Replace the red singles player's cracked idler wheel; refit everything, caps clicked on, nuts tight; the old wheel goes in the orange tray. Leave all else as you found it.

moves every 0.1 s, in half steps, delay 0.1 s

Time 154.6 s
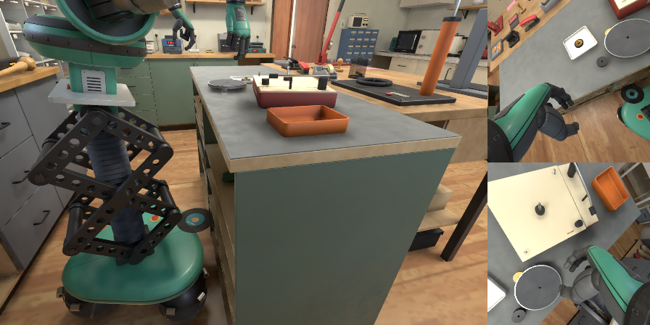C528 R492513481473582551539558428035t515522624i524572625m506572625r490540566l479539559e504467391 L429512553469594489411467468035t515478624i524428625m506428626r490460566l478461559e343481556

L480500516501522497500
hold
L497500502500504500500
hold
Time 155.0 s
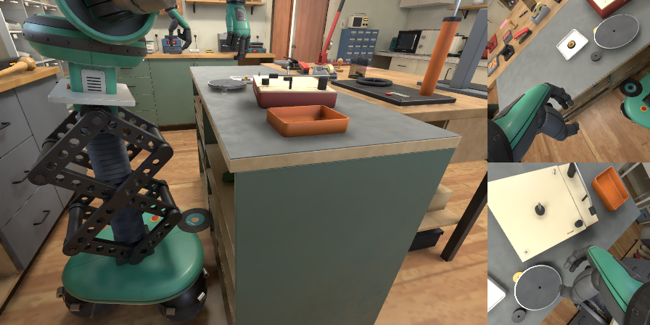C528 R492513481473582551539557428035t515522624i524572625m506572625r490540566l479539559e504466391 L425512557470595494407469481035t515478624i524428625m506428626r490460566l478461559e337483553

hold
hold
B501504500
B503513500
B505522500
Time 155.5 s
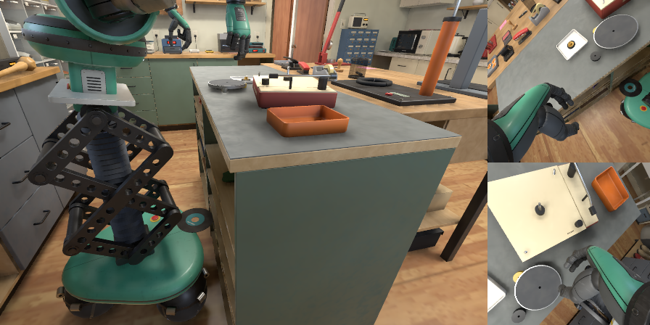C528 R492513481473582551539558428035t515522624i524572625m506572625r490540566l479539559e504466392 L425512557469595494407469481035t515478624i524428625m506428626r490460566l478461559e337483553

B505521500
hold
hold
hold
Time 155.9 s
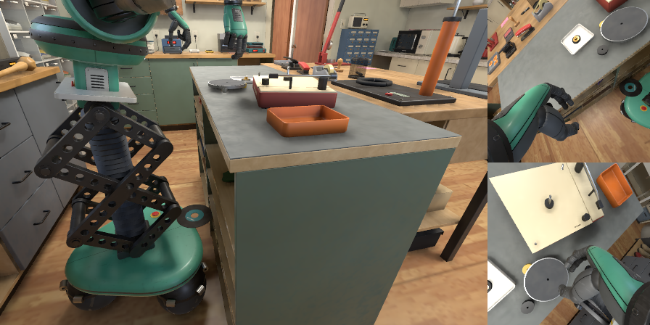C528 R490513491473582550539557428035t515522624i524572625m506572625r490540566l479539559e502466399 L422513566470595493407469482035t515478624i524428625m506428626r490460566l478461559e335483560

hold
hold
hold
hold
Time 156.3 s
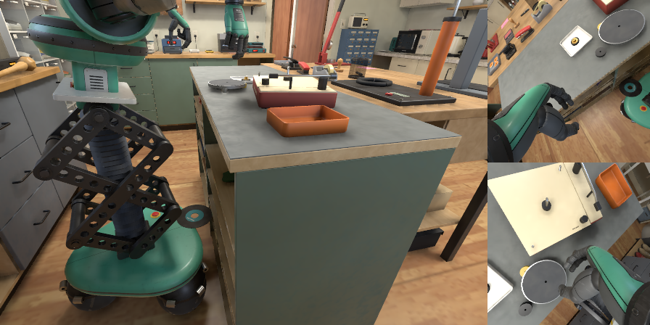C528 R491513487473582551539558428035t515522624i524572625m506572625r490540566l479539559e502466398 L424512563469595494407469481035t515478624i524428625m506428626r490460566l478461559e335483560

L501498497
hold
hold
hold
